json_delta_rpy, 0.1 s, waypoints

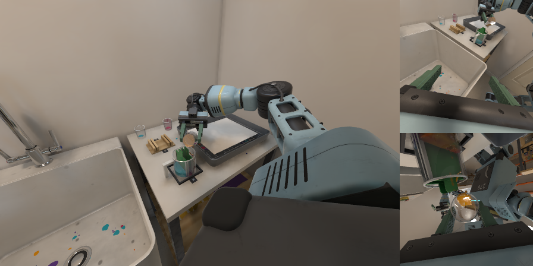R 418 -381 150, -46 85 -27, -88 -47 0, 50. L 448 86 165, 14 -86 -50, -99 -17 1, 110. Base. Head -58 32. Camera 186 -76 406, 46 -72 -52, -84 -54 0

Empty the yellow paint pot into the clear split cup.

{"right": {"position": {"x": -0.4, "y": 1.1, "z": -0.9}, "rotation": {"roll": -0.4, "pitch": -0.4, "yaw": -0.1}, "grip": 0.43}, "left": {"position": {"x": -0.1, "y": 0.0, "z": 0.0}}, "base": {"forward": 0.0, "left": -0.1, "turn_left": 0.0}, "head": {"pan": 0.1, "tilt": 0.1}}
